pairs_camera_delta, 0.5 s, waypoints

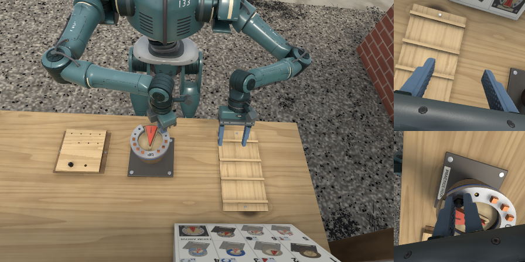R -120 -13 870, -11 51 85, 51 77 -39, 14. L 118 36 840, -8 88 47, -99 -3 -12, 70. Base. Camera 913, 11 -51 -85

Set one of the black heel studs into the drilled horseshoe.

R: position x=+0 y=+1 z=+2 rotation rx=-4.5 ry=+19.7 rz=+32.9 grip=-14 | L: position x=+0 y=+1 z=+0 rotation rx=+0.1 ry=+0.2 rz=+0.0 | base forward=-1 left=+0 turn_left=+0.0
